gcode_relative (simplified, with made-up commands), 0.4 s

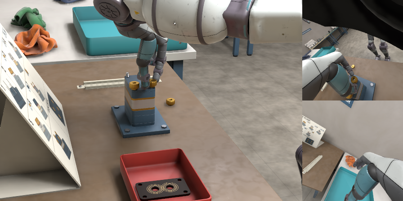R 546 -429 444, 0 0 -100, 100 0 0, 119, tips 21 -14 152, 30 130 154, 6 130 155. L 681 195 135, 0 1 -100, 58 81 1, 16, tips 20 -32 153, 23 -82 155, 9 -54 81. Camera 837 1342 585, -12 -91 -40, -99 13 1

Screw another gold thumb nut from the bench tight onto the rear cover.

T2 G91 G1 X1.8 Y1.9 Z-0.2 A0.2 B-0.1 C30.0 S15.5
T2 M100 (thumb) 0.8 -1.0 0.2
T2 M100 (index) 0.4 -1.0 0.1
T2 M100 (middle) -0.5 -1.5 7.4
